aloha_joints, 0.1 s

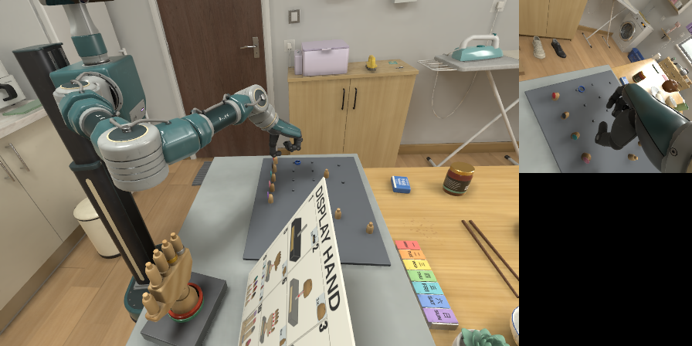R joints 84 53 -87 107 63 -59 39, 578 -131 100, 0 -1 -100, 93 37 0, 17, tips 17 24 107, 17 69 108, 6 44 75, -10 40 66, -21 39 60. Torso joints 645. Base. Camera 498 -838 513, -1 83 -55, 100 -5 -9
[1.469, 0.928, -1.524, 1.872, 1.105, -1.029, 0.673, 0.18, 0.017, 0.024, 0.107, 0.017, 0.069, 0.108, 0.006, 0.044, 0.075, -0.010, 0.040, 0.066, -0.021, 0.039, 0.060, 0.645, 0.000, 0.000, 0.000]

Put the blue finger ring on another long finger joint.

[1.444, 0.782, -1.523, 1.758, 1.071, -1.022, 0.688, 0.18, 0.017, 0.025, 0.107, 0.017, 0.069, 0.108, 0.006, 0.044, 0.075, -0.010, 0.040, 0.065, -0.021, 0.039, 0.060, 0.645, 0.000, 0.000, 0.000]
